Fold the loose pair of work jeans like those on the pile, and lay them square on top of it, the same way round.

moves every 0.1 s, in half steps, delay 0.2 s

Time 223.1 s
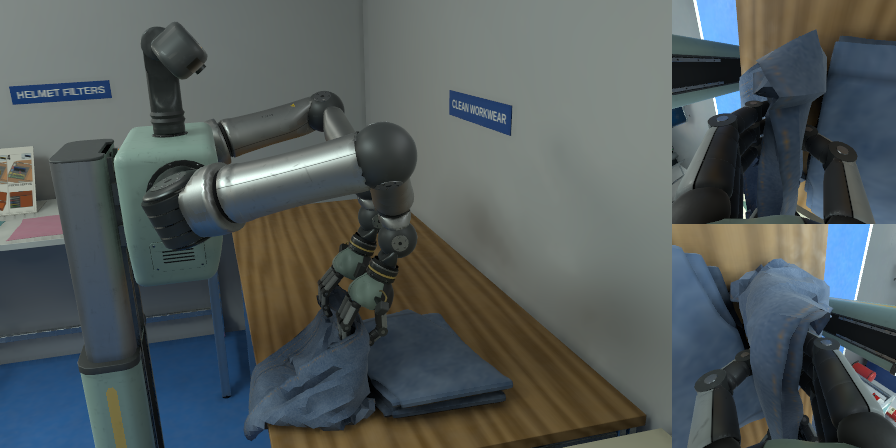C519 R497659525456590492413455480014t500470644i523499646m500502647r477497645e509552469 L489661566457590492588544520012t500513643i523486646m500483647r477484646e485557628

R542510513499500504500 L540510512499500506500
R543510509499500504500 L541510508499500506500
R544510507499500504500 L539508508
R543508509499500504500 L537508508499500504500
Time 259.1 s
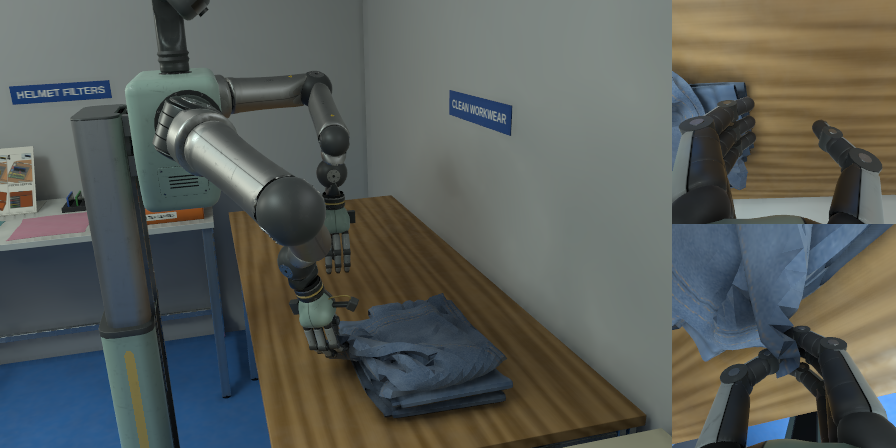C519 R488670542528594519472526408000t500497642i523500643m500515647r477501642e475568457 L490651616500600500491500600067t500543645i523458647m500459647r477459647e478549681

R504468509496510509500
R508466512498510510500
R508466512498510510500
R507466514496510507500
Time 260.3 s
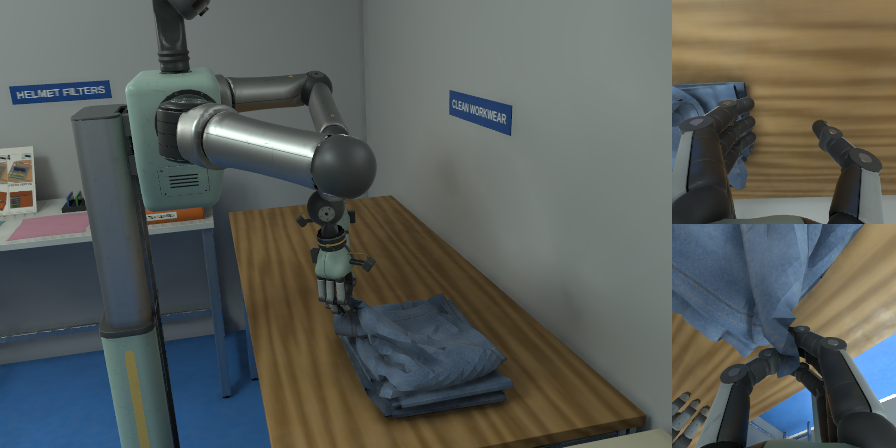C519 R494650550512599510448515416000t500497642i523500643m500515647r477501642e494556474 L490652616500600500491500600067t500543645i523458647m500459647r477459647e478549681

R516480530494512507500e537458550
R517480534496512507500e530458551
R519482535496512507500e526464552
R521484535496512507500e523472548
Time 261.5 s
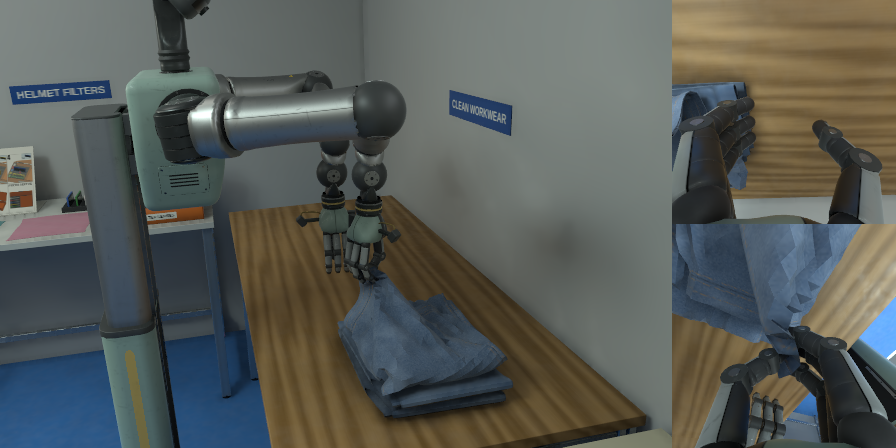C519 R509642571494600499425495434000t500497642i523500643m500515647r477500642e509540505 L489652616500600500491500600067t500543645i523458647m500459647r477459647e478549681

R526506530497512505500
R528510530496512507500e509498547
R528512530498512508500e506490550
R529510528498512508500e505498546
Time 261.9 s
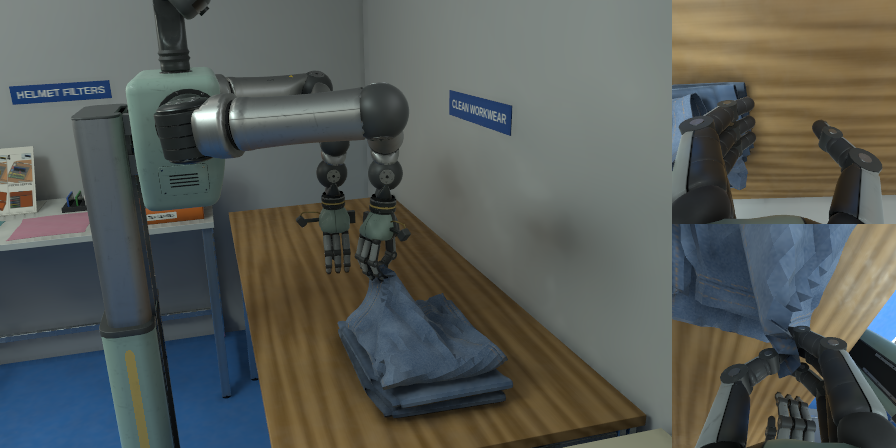C519 R515644578488599497419489442000t500497642i523500643m500515647r477500642e511541514 L490652616500600500491500600067t500543645i523458647m500459647r477459647e478549681

R527510526496512507500
R526514524496512507500
R524514523496512507500
R520514521496512507500
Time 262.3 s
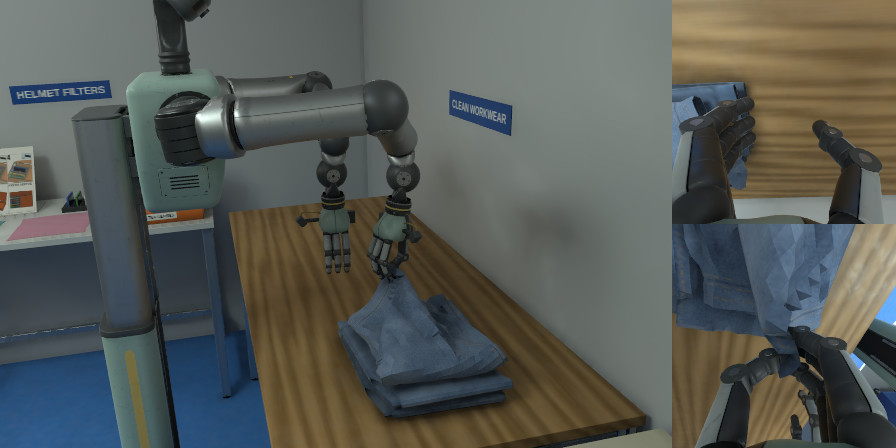C519 R521646583483598496416483449000t500498642i523500643m500515647r477500642e512541522 L490651616500600500491500600067t500543645i523458647m500459647r477459647e478549681

R517512518497510505500
R513514517497510505500
R513514515497508505500
R514514513497506505500
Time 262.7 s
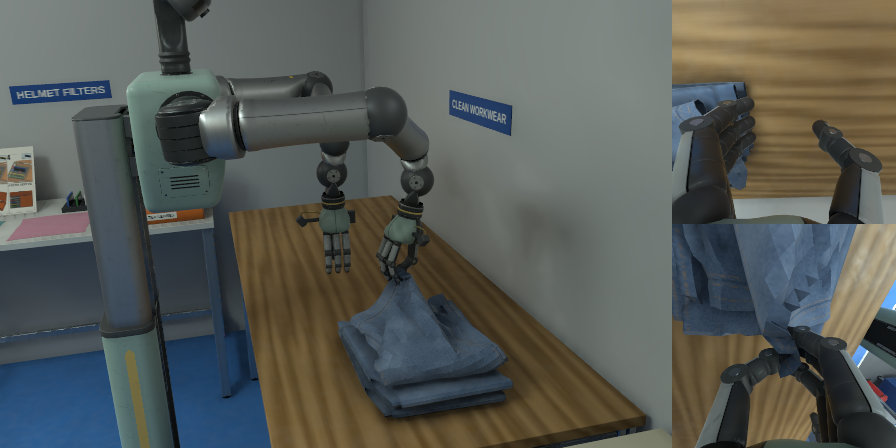C519 R525650587477597495413477457000t500498642i523500643m500515647r477500642e512545530 L490651616500600500491500600067t500543645i523458647m500459647r477459647e478549681

R514514513497506505500
R511516515499506506500
R512516513499506506500
R510518510497506505500
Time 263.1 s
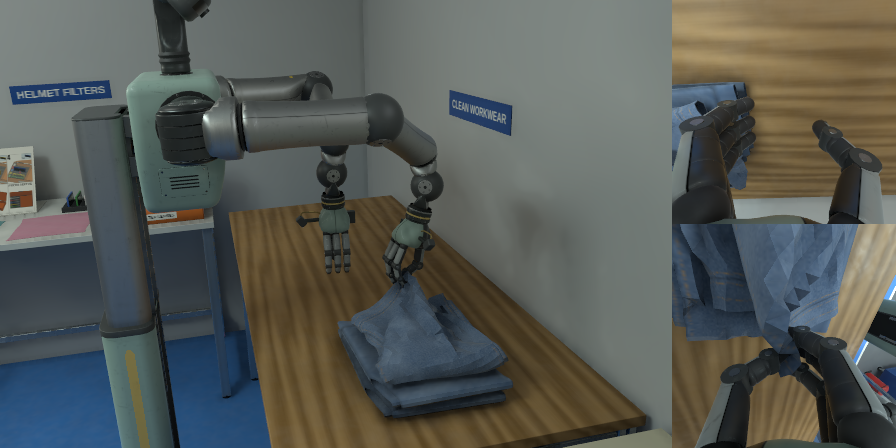C519 R529654591471596495412471462000t500498642i523500643m500515647r477500642e511550540 L490651616500600500491500600067t500543645i523458647m500459647r477459647e478549681

R508516510497506505500
R506516509496506507500
R505516507497504505500
R503514505497504504500
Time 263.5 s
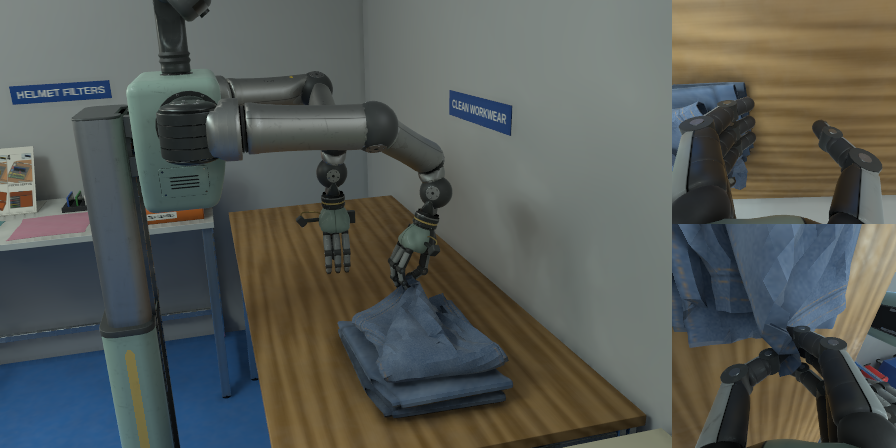C519 R531658592466594494412466467000t500498642i523500643m500515647r477500642e510554547 L489651616500600500491500600067t500543645i523458647m500459647r477459647e478549681

R500510502
R498504500500502502500
hold
R496498499
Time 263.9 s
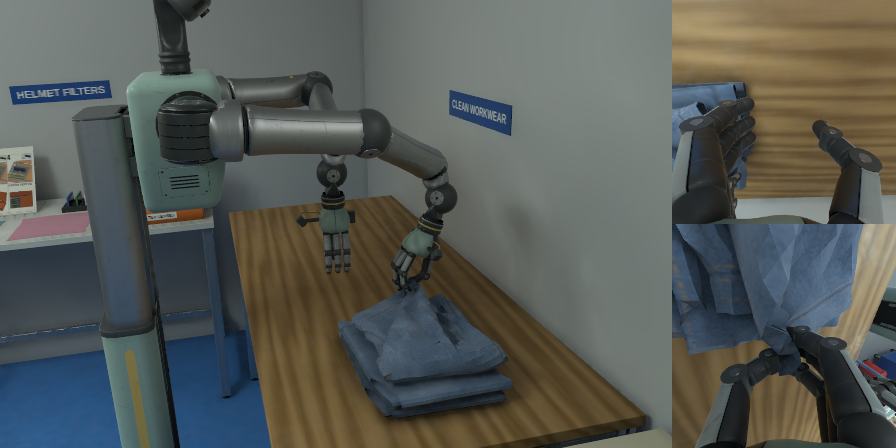C519 R532661594463593493412463469000t500498642i523500643m500515647r477500642e507558555 L489651616500600500491500600067t500543645i523458647m500459647r477459647e478549681

hold
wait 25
L500498492496498499500t500498500i500501500m500501500r500501500
L504500482494496499500t500494500i500503500m500503500r500503500
L506500473490492498500t500497500
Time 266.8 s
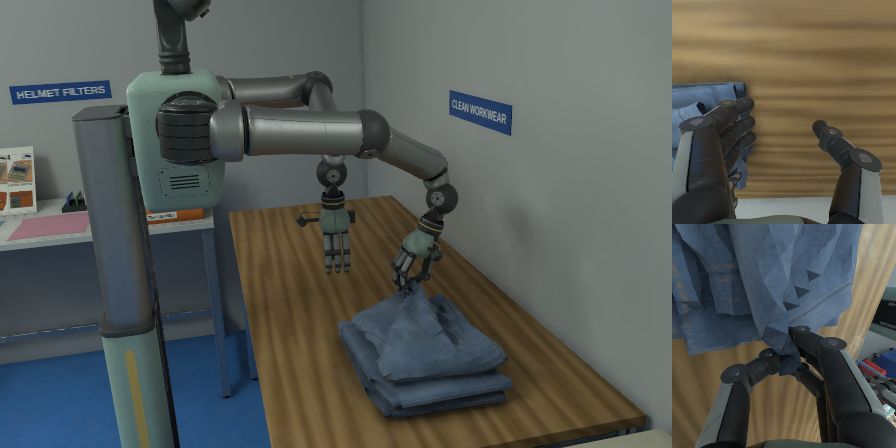C519 R532661594463593493412462470000t500498642i523500643m500515647r477500642e507559556 L489651616500600500491500600067t500543645i523458647m500459647r477459647e478549681

L509500465487490495500t500496500
L509502465485490495500t500499500
L507504465484490497500t500498500e497510505
L507504467486490497500t500494499i500503500m500503500r500503500e497514505
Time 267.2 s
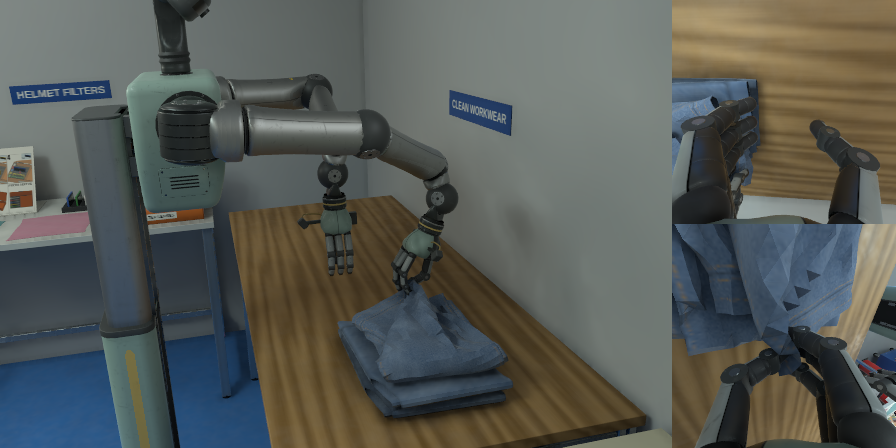C519 R532661594463593493412462470000t500498642i523500643m500515647r477500642e507559556 L491652611502600493485507599062t500540645i523461647m500461647r477461647e478551682

L509504467487490495500t500497500e497516504
L509506467485490495500i500501500m500501500r500501500e494522507
L509506467485490495500t500495500i500503500m500503500r500503500
L508506469485490495500t500499500i500503500m500503500
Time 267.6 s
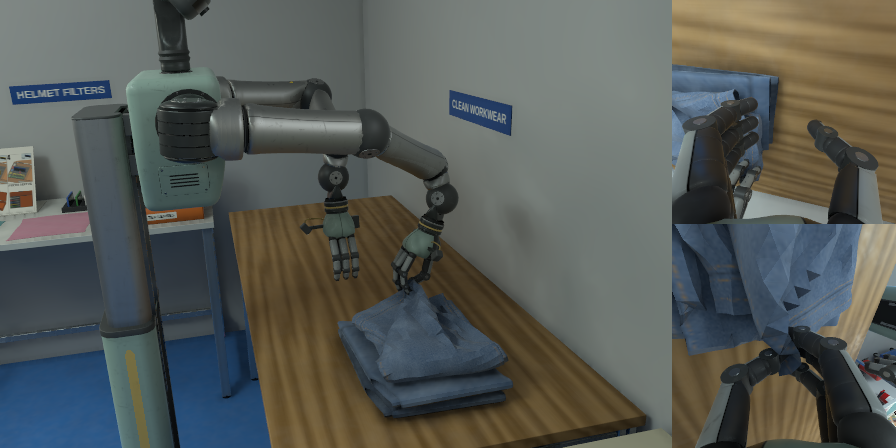C519 R532661594463593493412462470000t500498642i523500643m500515647r477500642e506559556 L494653603506598483478518596056t500536645i523462647m500463647r477463647e477554682

L506508471487490495500t500497500i500502500m500502500r500502500
L506508473486490497500t500493498i500505499m500504499r500504499
L506508473484490497500t500498500i500503500m500503500r500503500
L508508473485490495500i500501500m500501500r500501500
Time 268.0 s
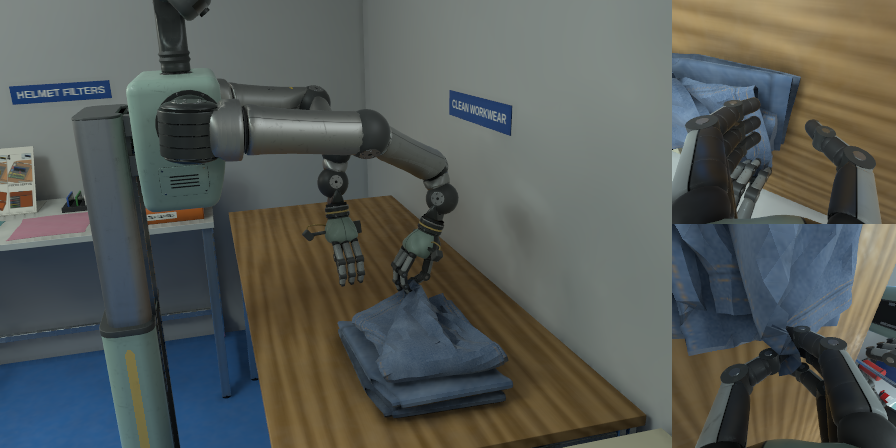C519 R532661594463593493412462470000t500498642i523500643m500515647r477500642e507559556 L496655596511596473472529591052t500534645i523465647m500465647r477465647e476559684

L508510473485490495500t500497500i500502500m500502500r500502500
L507510475484490497500t500500501m500501500r500501500
L507510477484490497500t500498500i500505500m500505500r500504500
L505512476487492495500i500501500m500501500r500501500
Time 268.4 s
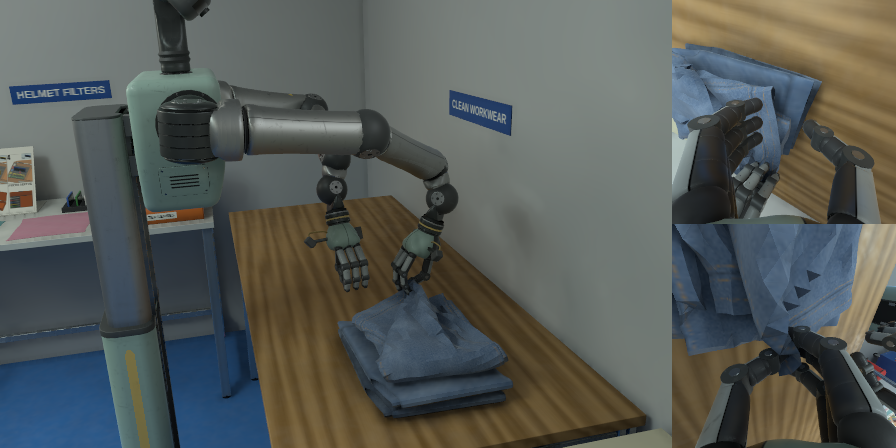C519 R532661594463593493412462470000t500498642i523500643m500515647r477500642e507559556 L498657590516592464466540585047t500531645i523467647m500467646r477467646e474565685

L505512476487492495500t500494499i500503500m500503500r500503500
L506512479491492496500t500499500e496518497
L506514481495494497500t500498500m500501500r500501500
L506516479495496497500t500502500m500502500r500502500
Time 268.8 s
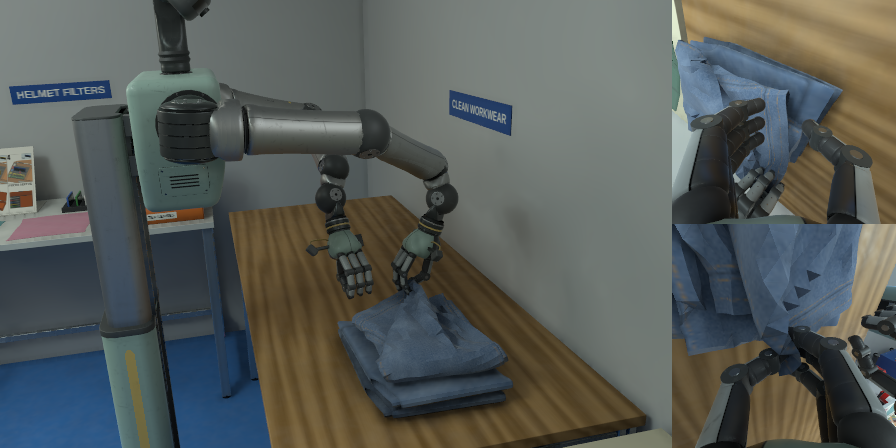C519 R532661594463593493412462470000t500498642i523500643m500515647r477500642e507559556 L500660585521587456462549578042t500529645i523470647m500470646r477470646e471572687

L506520479495496497500m500501500
L506522483496496497500
L506522483496496497500
L505524485495496497500
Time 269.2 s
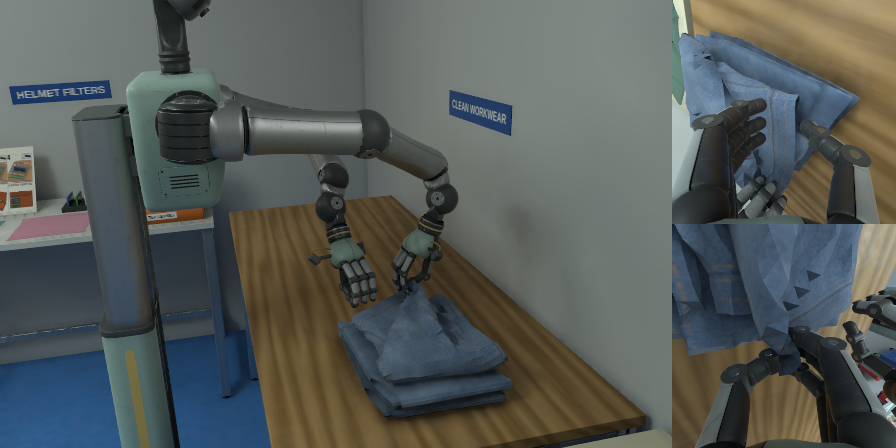C519 R532661594463593493412462470000t500498642i523500643m500515647r477500642e507559556 L503664580525584453460554574040t500529644i523472647m500472646r477472646e471577684

L505522485495496497500
L502518488
L502514492498498498500
hold
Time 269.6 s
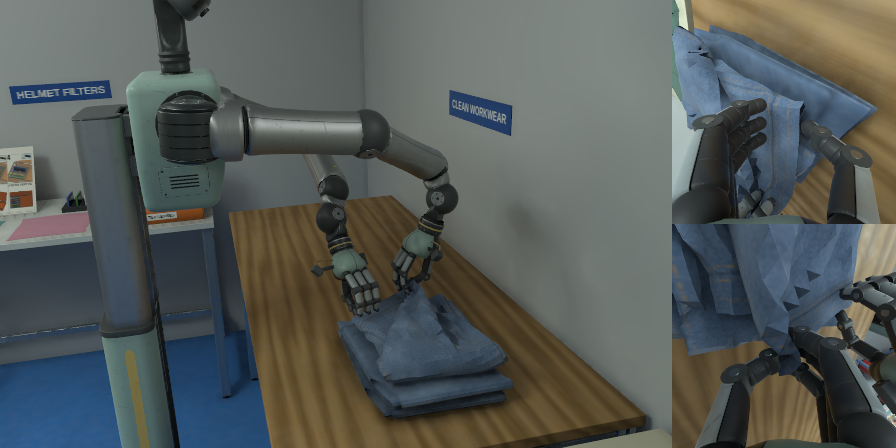C519 R532661594463593493412462470000t500498642i523500643m500515647r477500642e507559556 L504669577528583451459556572040t500530644i523472647m500472646r477472646e470581683

hold
Lt500500501
hold
hold
hold
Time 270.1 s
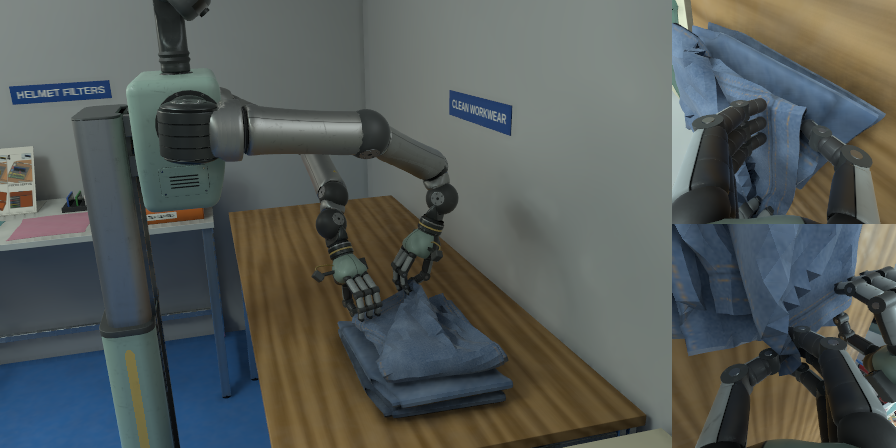C519 R532661594463593493412462470000t500498642i523500643m500515647r477500642e507559556 L505671577529582451459557571039t500529645i523472647m500472646r477472646e470583682

L500500498t500501500
L501500496
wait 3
Lt500499500
Lt500496499i500502500m500501500r500501500
L498500498t500491498i500505499m500504499r500504499
L499500496t500484495i500509498m500508498r500508498
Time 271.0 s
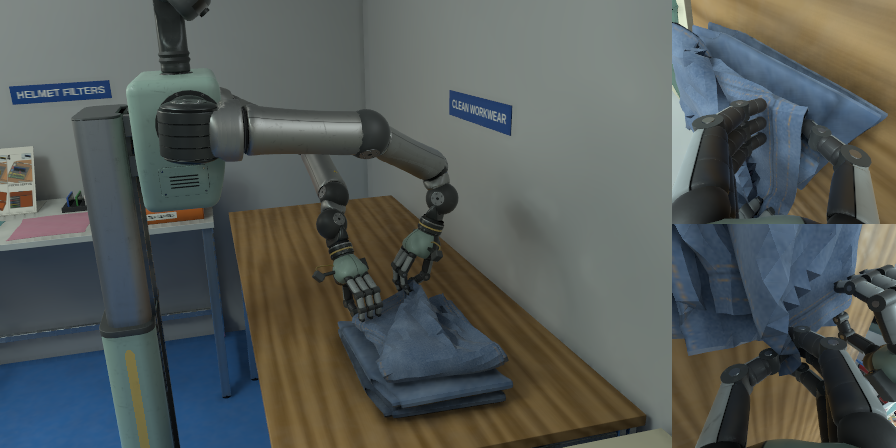C519 R532661594463593493412462470000t500498642i523500643m500515647r477500642e507559556 L505671576529582451459557571039t500529645i523472646m500472646r477472646e470583681

L499498496t500485495i500508498m500509498r500508498
L501498496t500503502i500499501m500499501r500499501
Lt500505504i500500502m500499502r500499502
L498500498t500503504i500502502m500501502r500501502
